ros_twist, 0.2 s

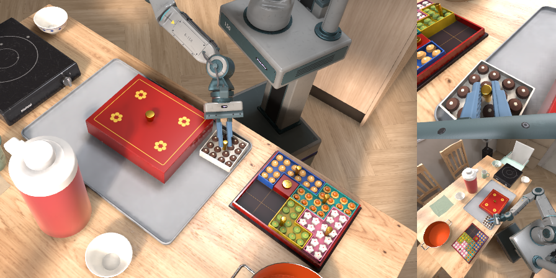R 410 297 51, 33 73 -60, 91 -42 -1, 15. Camera 917 879 1153, -35 -46 -82, -85 53 7

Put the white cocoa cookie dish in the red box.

twist: {linear: {x: 0.000, y: 0.000, z: 0.000}, angular: {x: 0.00, y: 0.00, z: 0.00}}
gripper: {position: 0.000}
